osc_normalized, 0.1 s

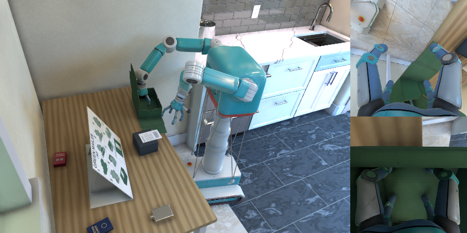R 556 -156 815, 0 0 -100, -79 62 0, 90, tips 0 -52 123, 52 0 123, 0 52 123, -52 0 123. L 388 78 855, 32 6 -94, 4 100 8, 110, tips 0 62 123, 61 0 123, 0 -61 123, -62 0 123. Base. Camera 671 1332 1870, -19 -77 -62, -98 18 7

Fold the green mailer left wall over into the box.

[0.000, 0.000, 0.000, 0.000, 0.000, 0.000, -0.45, 0.000, 0.000, 0.000, 0.000, 0.000, 0.000, 0.000, 0.000, 0.000, 0.000, 0.000, 0.000, -0.022, 0.038, -0.059, 0.026, -0.099, -0.054, -0.75, 0.000, 0.000, 0.000, 0.000, 0.000, 0.000, 0.000, 0.000, 0.000, 0.000, 0.000, 0.000, 0.000, 0.000, 0.000]
